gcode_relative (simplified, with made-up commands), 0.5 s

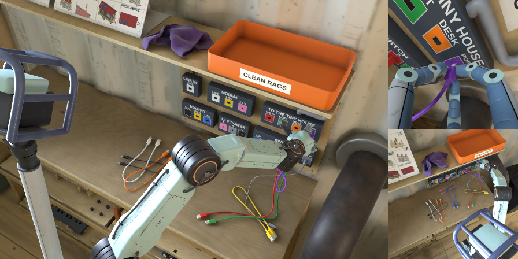R 709 -287 288, 91 -2 -42, 17 -89 42, 19, tips 0 -19 146, 11 7 144, -16 12 147. Base. Camera -359 -457 1298, 61 37 -70, 52 -86 0

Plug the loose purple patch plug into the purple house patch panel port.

G91 G1 X-14.4 Y-1.4 Z-8.7 A0.0 B-13.8 C1.0 S22.4
M100 (thumb) 0.0 1.5 0.7
M100 (index) 1.4 0.6 0.5
M100 (middle) 1.9 -1.8 0.0
